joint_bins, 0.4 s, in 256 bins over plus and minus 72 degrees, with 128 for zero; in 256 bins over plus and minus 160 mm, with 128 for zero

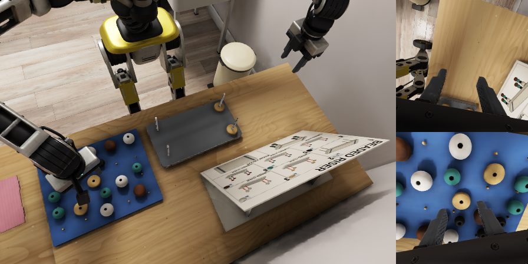R joints 104 58 -123 96 -84 69 15, 453 -328 58, 0 0 -100, 34 -94 0, 51. L joints 84 78 -75 112 -87 100 126, 376 370 175, 0 0 -100, 100 4 0, 53. Torso joints 432. Base. Camera 682 -173 740, -32 26 -91, 42 90 11

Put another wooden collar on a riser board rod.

120 126 127 125 125 120 130 118 128 128 128 128 128 128 128 122 128 128 128 128
